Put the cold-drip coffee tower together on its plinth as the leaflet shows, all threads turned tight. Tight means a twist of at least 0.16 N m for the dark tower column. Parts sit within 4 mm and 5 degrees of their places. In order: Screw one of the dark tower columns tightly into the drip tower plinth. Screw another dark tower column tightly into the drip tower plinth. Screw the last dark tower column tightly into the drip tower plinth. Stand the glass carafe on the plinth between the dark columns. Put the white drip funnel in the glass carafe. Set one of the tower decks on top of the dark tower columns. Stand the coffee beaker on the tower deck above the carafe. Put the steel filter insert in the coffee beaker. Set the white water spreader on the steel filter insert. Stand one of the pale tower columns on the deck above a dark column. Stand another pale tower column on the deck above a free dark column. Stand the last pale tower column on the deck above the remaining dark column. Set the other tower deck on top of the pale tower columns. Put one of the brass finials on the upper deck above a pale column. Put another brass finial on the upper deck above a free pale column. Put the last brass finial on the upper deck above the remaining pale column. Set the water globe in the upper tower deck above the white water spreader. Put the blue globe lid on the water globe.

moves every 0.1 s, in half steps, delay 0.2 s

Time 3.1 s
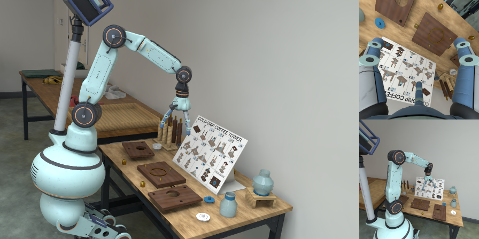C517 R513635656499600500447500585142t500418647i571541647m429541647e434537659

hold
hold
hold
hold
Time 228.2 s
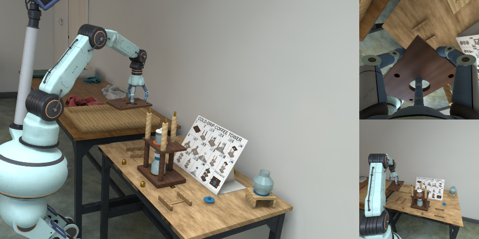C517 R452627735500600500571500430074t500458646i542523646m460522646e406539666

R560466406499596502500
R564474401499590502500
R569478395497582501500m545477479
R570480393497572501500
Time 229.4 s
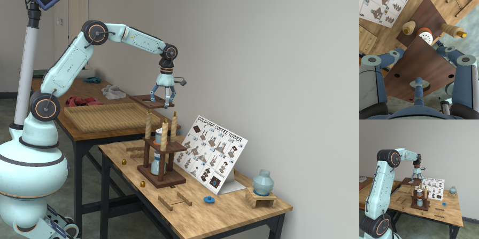C517 R493614673499600500428499431074t500458646i541523646m460522646e415533641

hold
hold
R497498501500500500500
hold
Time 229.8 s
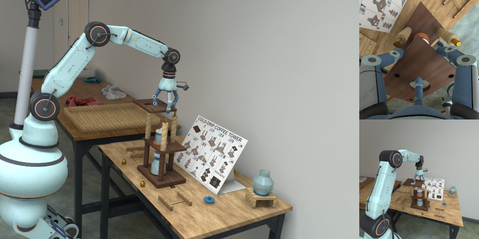C517 R495617670499600500426499433074t500458646i541523646m460522646e417534640

R509500495
R524500489
R544502479
R557502472
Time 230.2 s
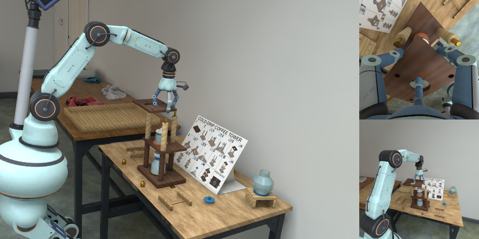C517 R496617670499600500425499433074t500458646i541523646m460522646e417534640

R560502471
R550502476
R533504484t500532489m545478479
R514508493
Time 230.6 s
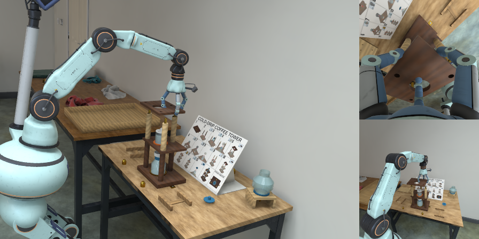C517 R505617666499600500425499433074t500458646i541523646m460522646e426540640

R503516499
R499528502
R500534500
R500536500
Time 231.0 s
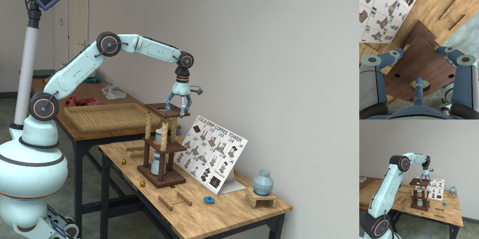C517 R511620663499600500425499433074t500458646i542523646m460522646e429543640

R498530499
hold
hold
hold
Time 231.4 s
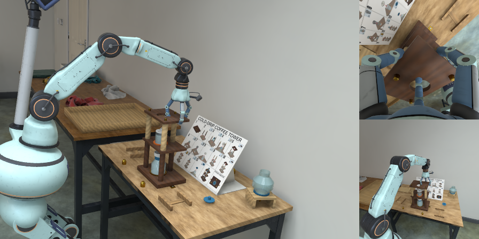C517 R511627663499600500426499433074t500458646i542523646m460522646e430544640

Rt499524493i464482488m536483487
Rt500508498i487493498m513494498
Rt500499500i501500500m499500500
Rt500497500i502501500m498501500
Rt500496500i504502500m496502500
R500500500t500482500i513508500m487508500
Rt500483501i513509500m486509500
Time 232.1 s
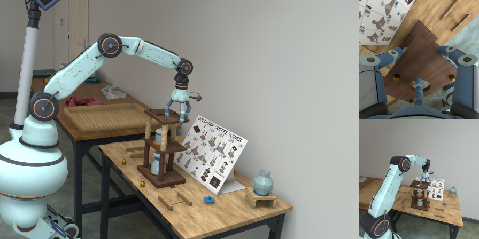C517 R511627663499600500426499433080t500455646i544524646m457523646e430544640

Rt500488501i506505500m491506500
Rt500497500m498502500
Rt500506500i497498500m503499500
R500476500t500516500i489493500m511494500
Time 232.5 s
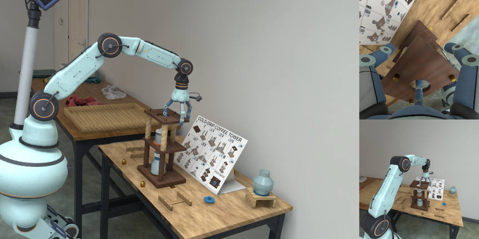C517 R511627663499600500426499433110t500439646i555532646m445531646e430544640

R500444500t500513500i489493500m511494500
R483430493500492500500t500507500i489494500m511494500
R461434483500482500500i489494500m511494500
R429446472500464500500t500501500i489494500m511494500
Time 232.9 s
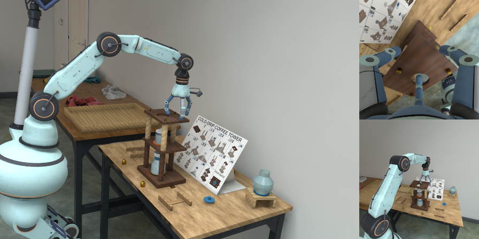C517 R511622663499600500426499433089t500451647i547527646m453527646e429543640

R404456461500444500500t500505500i490494500m510494500
R387476454497422501500t500511500i490494500m510494500
R382502450497404501500t500512500i491495500m509495500
R389534448499392502500t500512500i496498500m504498500
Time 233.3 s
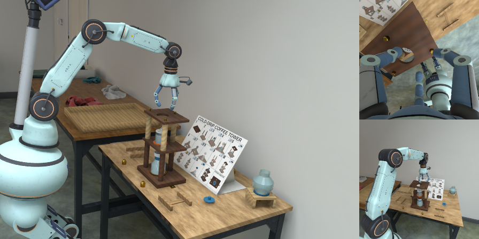C517 R494608656500600500452500412066t500455647i534519646m466519647e415531635

R398560448499386502500t500505500i497498500m504498500
R419586455499384502500t500505500m502499500
R443604465499384502500t500503499i495497499m505497499
R469618476499384502500t500501500i499500500m501499500
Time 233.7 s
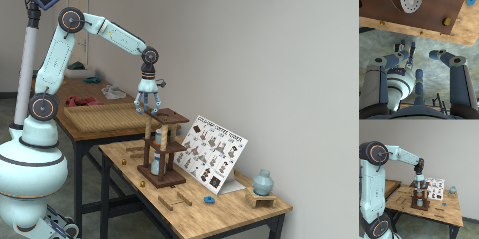C517 R472618644501600500531499405048t500467647i527516646m473516647e394522630

R490628483500386500500t500504499i495497499m505497499
R505632489500388500500t500501501i501501501m499501501
R513632495498392499500
R520630500498406499500
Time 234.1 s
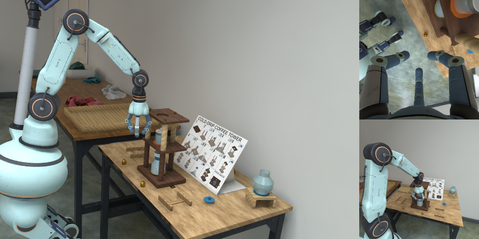C517 R466644639500600500592500462040t500470646i524514646m476514646e398523630

R524628504500426500500
R528630505500448500500m499500500
R530624506501468498500
R526604505501484498500
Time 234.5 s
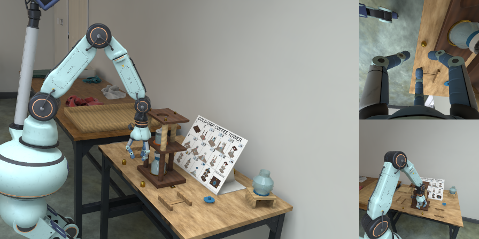C517 R470673639499600500597501525043t500470647i525515647m475515647e421535634

R520574504
R514544504
hold
hold
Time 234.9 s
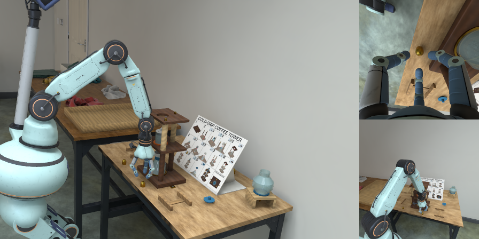C517 R475693640499600500594501535043t500470647i525515647m474515647e438551637

hold
R498516499
R498534499
R500538500
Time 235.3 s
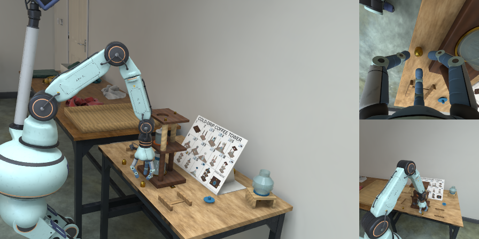C517 R475694640500600500594500535044t500470647i525515647m474515647e439552637

R500534500
R500532500
R500528500
R500514500
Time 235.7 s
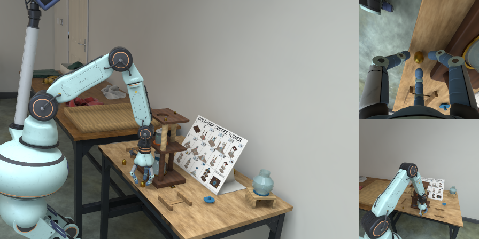C517 R475702640500600500594500535044t500470647i525515647m474515647e443558638

hold
R500500500
hold
Rt500507500i494496500m506497500
Rt500513500i489493500m511494500
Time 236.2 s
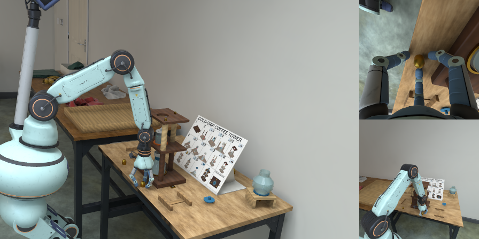C517 R475705640500600500594500535044t500470647i525515647m474515647e445561638

Rt500513500i489493500m511494500
Rt500507499i494497499m506496499
Rt500506498i493496497m507496497
Rt500511495i486492493m514492493
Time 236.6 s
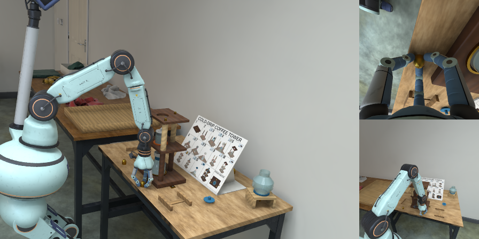C517 R475705640500600500594500535024t500481647i517510647m482510647e445561638

Rt500516492i480489488m520489488
hold
R500496500i482490489
R500476500m519489489
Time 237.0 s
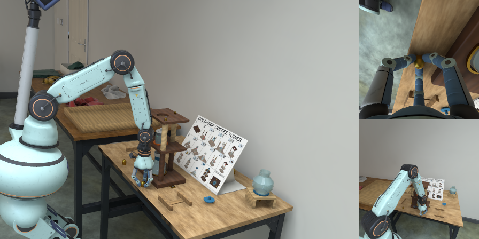C517 R475705640500600500594500535017t500484646i514508646m485509646e445561638

R501454498
R501432498
R500418500
R500414500
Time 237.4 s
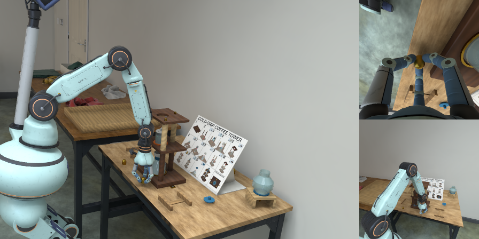C517 R475698640500600500594500535017t500485646i514508646m485509646e442557637

R500412500
R498404499
R498394499
R500384500
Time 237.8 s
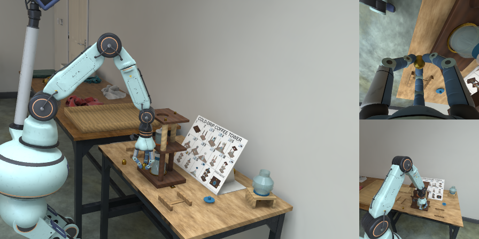C517 R475682640500600500594500535017t500485646i514508646m485509646e431544635

R502382501
R502382501
R504382502500498500500
R510382502
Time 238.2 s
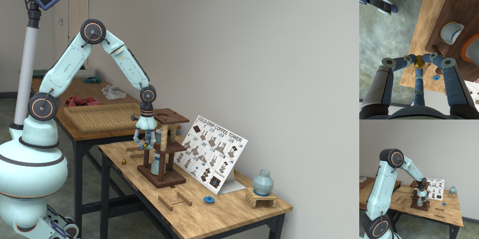C517 R475657640500600500594500535017t500485646i514508646m485509646e415531632

R514388502499498502500
R522402505499498502500
R530416506
R536438507500498500500
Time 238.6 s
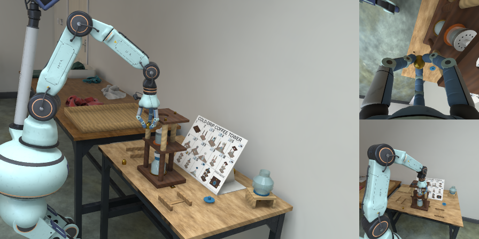C517 R478628640500600500593500536017t500485646i514508646m485509646e402525630

R544454508
R560472513
R572486515
R562502513
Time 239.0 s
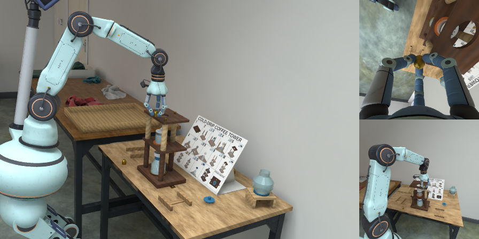C517 R486615642500600500593500537017t500485646i514508646m485509646e403525630

R542510509500498500500
R520508504i482491490m519488489
hold
hold
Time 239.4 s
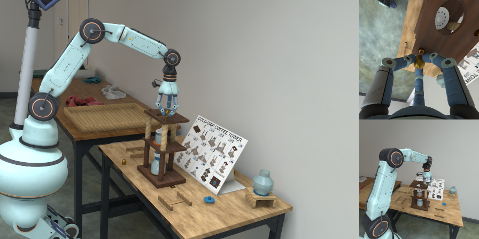C517 R498616645499600500593501538017t500485646i514508646m485509646e414531632

hold
R491506511
R485512520
R487514514
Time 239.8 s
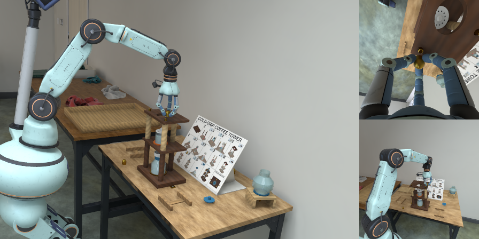C517 R498616645500600500593500538017t500485646i514508646m485509646e415531632

R496514505
R500514500
R500516500
R500518500
